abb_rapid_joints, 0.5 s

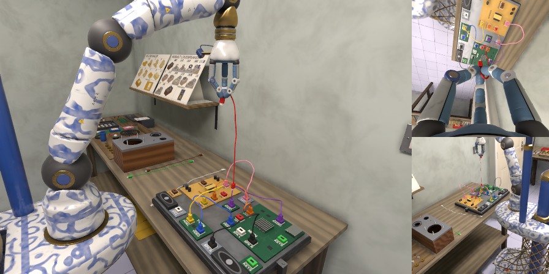R joints 18 17 7 58 -3 104 1, 489 -100 484, 1 -1 -100, 97 -22 2, 2, tips 0 -8 147, 8 6 147, -7 4 146. Torso joints 564. Base. Camera 17 -637 588, 57 75 -33, 80 -60 2
MoveAbsJ [17.6,17.0,7.1,57.9,-2.8,104.2,1.5], vmax, fine, tool0;
g_MoveTo 1.5;
Set_thumb [0.0,-8.4,147.0];
Set_index [7.8,5.8,146.7];
Set_middle [-7.2,3.7,146.3];
Set_torso [564.2];
Set_base [0.0,0.0,0.0];

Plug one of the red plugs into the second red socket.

MoveAbsJ [28.9,32.0,6.3,40.1,-4.9,105.5,-7.1], vmax, fine, tool0;
g_MoveTo 0.0;
Set_thumb [0.0,-7.1,146.5];
Set_index [5.4,2.5,145.0];
Set_middle [-5.9,3.1,146.0];
